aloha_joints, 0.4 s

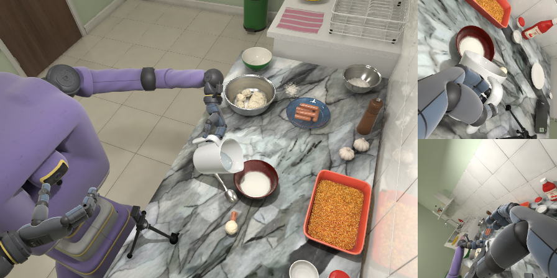R joints 62 32 -18 119 89 -65 89, 450 -86 468, -29 95 -7, 95 28 -13, 83, tips 17 -11 104, 26 92 107, 7 92 107. L joints 50 51 -23 77 102 -84 67, 557 329 215, -16 -97 -21, -65 -6 76, 3, tips 17 -30 105, 26 -49 107, 7 -49 107. Torso joints 321. Camera 882 -226 1004, -32 54 -78, 91 41 -8
[0.881, 0.897, -0.397, 1.351, 1.783, -1.466, 1.165, 0.04, 0.017, -0.030, 0.105, 0.026, -0.049, 0.107, 0.007, -0.049, 0.107, 1.076, 0.565, -0.310, 2.082, 1.553, -1.131, 1.553, 1.00, 0.017, -0.011, 0.104, 0.026, 0.092, 0.107, 0.007, 0.092, 0.107, 0.321]

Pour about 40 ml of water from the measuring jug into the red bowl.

[0.927, 0.876, -0.418, 1.296, 1.778, -1.506, 1.163, 0.00, 0.021, -0.057, 0.092, 0.026, -0.026, 0.093, 0.007, -0.037, 0.101, 1.076, 0.565, -0.310, 2.082, 1.553, -1.131, 1.553, 1.00, 0.017, -0.011, 0.104, 0.026, 0.092, 0.107, 0.007, 0.092, 0.107, 0.322]
